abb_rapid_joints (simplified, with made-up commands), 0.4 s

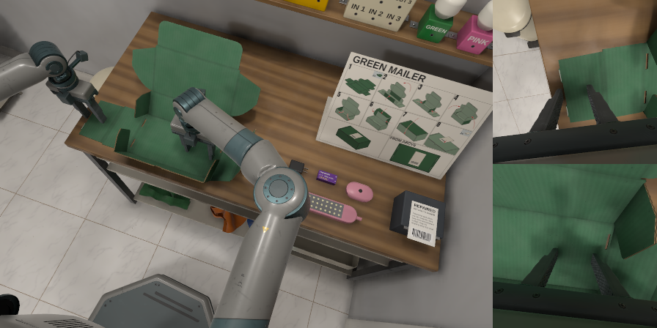R joints 96 2 -106 72 100 -76 63, 653 71 735, 0 0 -100, 9 -100 0, 70. L joints 77 60 -77 89 88 -89 33, 620 445 735, 1 -8 -100, 9 -99 8, 50. Torso joints 517. Base. Camera 280 -209 1659, 39 13 -91, 41 -91 5
T_ROB_R: MoveAbsJ [95.7,2.0,-106.2,72.0,100.5,-76.5,62.7], v10, fine, tool0;
T_ROB_R: g_MoveTo 70.3;
T_ROB_L: MoveAbsJ [77.3,60.3,-77.0,89.4,87.6,-89.4,33.4], v10, fine, tool0;
T_ROB_L: g_MoveTo 50.4;
Set_torso [516.9];
Set_base [0.0,0.0,0.0];

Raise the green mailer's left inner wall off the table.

T_ROB_R: MoveAbsJ [94.6,1.8,-106.9,71.5,99.8,-75.6,62.5], v20, fine, tool0;
T_ROB_L: MoveAbsJ [78.7,59.4,-79.2,89.9,88.3,-88.5,34.9], v30, fine, tool0;
T_ROB_L: g_MoveTo 50.0;
Set_torso [515.3];
Set_base [0.0,0.1,0.0];
